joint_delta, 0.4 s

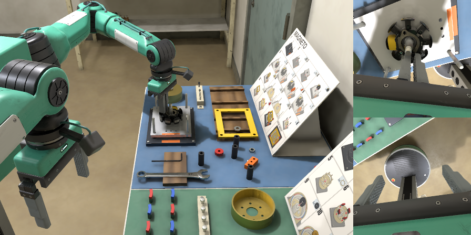R joints 110 41 -82 125 -66 98 -92, 404 -130 285, 0 0 -100, 0 -100 0, 110. L joints 105 101 -112 129 83 -86 19, 350 484 67, 0 0 -100, -17 -98 0, 6. Torso joints 582. Base. Camera 730 -471 731, -27 78 -57, 95 31 -2

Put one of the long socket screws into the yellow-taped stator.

R500500500500500500500500 L498501502499498502262494 B500500500
